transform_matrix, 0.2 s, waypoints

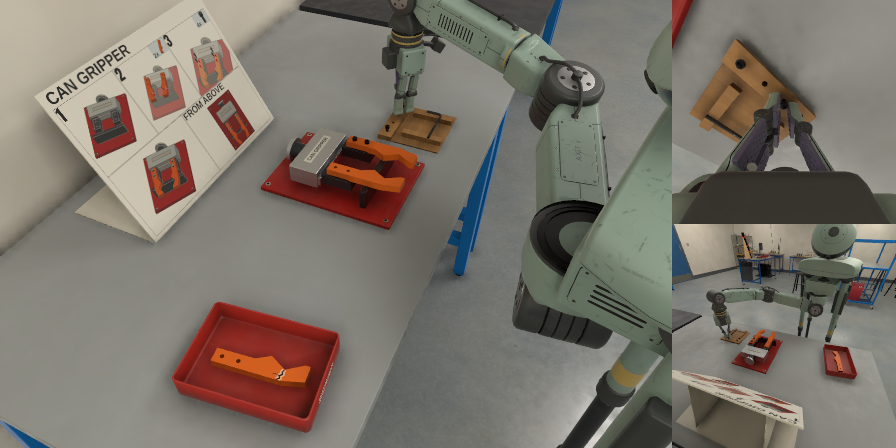R 722 -394 38, 0 0 -100, 84 -54 0, 9. Base. Camera 185 507 712, 45 -55 -71, -79 -62 -2
matrix: 0.543 0.840 -0.001 0.722 0.840 -0.543 0.000 -0.394 -0.001 -0.001 -1.000 0.038; gripper: 0.009
base: 0.000 0.000 0.000

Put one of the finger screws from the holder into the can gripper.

matrix: 0.541 0.841 0.006 0.722 0.841 -0.541 0.002 -0.390 0.005 0.004 -1.000 0.099; gripper: 0.006
